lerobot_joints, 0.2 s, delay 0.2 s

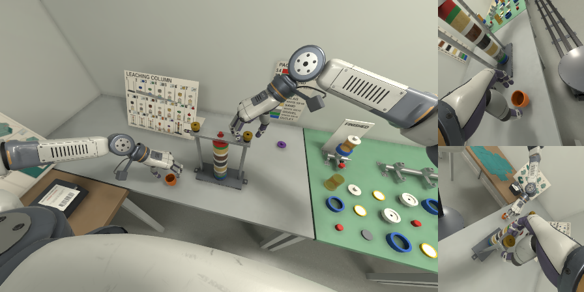R joints 90 27 -82 96 117 -71 -46, 462 15 302, 0 0 -100, -38 93 0, 46, tips 15 16 124, 24 77 125, 7 77 126, -10 40 66, -21 39 60. L joints 66 85 -99 117 105 -34 -54, 372 302 75, 0 0 -100, -36 93 0, 64, tips 15 -8 124, 24 -87 125, 6 -87 126, -10 -40 66, -21 -39 60. Torso joints 728. Base. Head 15 51. Camera 123 19 653, 61 16 -78, 26 -97 0
{"right_j1.pos": 90.3, "right_j2.pos": 27.4, "right_j3.pos": -82.2, "right_j4.pos": 95.9, "right_j5.pos": 117.1, "right_j6.pos": -70.9, "right_j7.pos": -46.2, "right_grip.pos": 48, "right_thumb_x.pos": 14.9, "right_thumb_y.pos": 16.0, "right_thumb_z.pos": 124.4, "right_index_x.pos": 24.2, "right_index_y.pos": 76.9, "right_index_z.pos": 125.0, "right_middle_x.pos": 6.7, "right_middle_y.pos": 77.1, "right_middle_z.pos": 125.7, "right_ring_x.pos": -9.8, "right_ring_y.pos": 40.2, "right_ring_z.pos": 66.0, "right_little_x.pos": -21.3, "right_little_y.pos": 39.2, "right_little_z.pos": 59.6, "left_j1.pos": 65.7, "left_j2.pos": 84.6, "left_j3.pos": -98.8, "left_j4.pos": 117.5, "left_j5.pos": 104.7, "left_j6.pos": -34.2, "left_j7.pos": -54.3, "left_grip.pos": 67, "left_thumb_x.pos": 15.2, "left_thumb_y.pos": -7.5, "left_thumb_z.pos": 124.4, "left_index_x.pos": 23.9, "left_index_y.pos": -86.5, "left_index_z.pos": 125.0, "left_middle_x.pos": 5.8, "left_middle_y.pos": -86.9, "left_middle_z.pos": 125.6, "left_ring_x.pos": -10.0, "left_ring_y.pos": -39.9, "left_ring_z.pos": 65.7, "left_little_x.pos": -21.1, "left_little_y.pos": -39.1, "left_little_z.pos": 59.8, "t1.pos": 727.5, "forward.pos": 0.0, "left.pos": 0.0, "turn_left.pos": 0.0, "pan.pos": 14.8, "tilt.pos": 51.1}

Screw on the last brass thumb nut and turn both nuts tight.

{"right_j1.pos": 90.3, "right_j2.pos": 27.4, "right_j3.pos": -82.2, "right_j4.pos": 95.8, "right_j5.pos": 117.1, "right_j6.pos": -71.0, "right_j7.pos": -46.2, "right_grip.pos": 24, "right_thumb_x.pos": 14.9, "right_thumb_y.pos": 27.1, "right_thumb_z.pos": 124.5, "right_index_x.pos": 23.3, "right_index_y.pos": 67.0, "right_index_z.pos": 125.2, "right_middle_x.pos": 6.7, "right_middle_y.pos": 65.5, "right_middle_z.pos": 125.2, "right_ring_x.pos": -9.8, "right_ring_y.pos": 40.2, "right_ring_z.pos": 65.2, "right_little_x.pos": -21.1, "right_little_y.pos": 39.3, "right_little_z.pos": 59.7, "left_j1.pos": 65.7, "left_j2.pos": 84.5, "left_j3.pos": -98.8, "left_j4.pos": 117.5, "left_j5.pos": 104.5, "left_j6.pos": -34.2, "left_j7.pos": -54.1, "left_grip.pos": 67, "left_thumb_x.pos": 15.5, "left_thumb_y.pos": -7.3, "left_thumb_z.pos": 123.9, "left_index_x.pos": 24.0, "left_index_y.pos": -86.9, "left_index_z.pos": 125.1, "left_middle_x.pos": 5.8, "left_middle_y.pos": -86.9, "left_middle_z.pos": 125.6, "left_ring_x.pos": -10.0, "left_ring_y.pos": -39.9, "left_ring_z.pos": 65.8, "left_little_x.pos": -20.8, "left_little_y.pos": -39.1, "left_little_z.pos": 59.8, "t1.pos": 727.5, "forward.pos": 0.0, "left.pos": 0.0, "turn_left.pos": 0.0, "pan.pos": 14.8, "tilt.pos": 51.1}
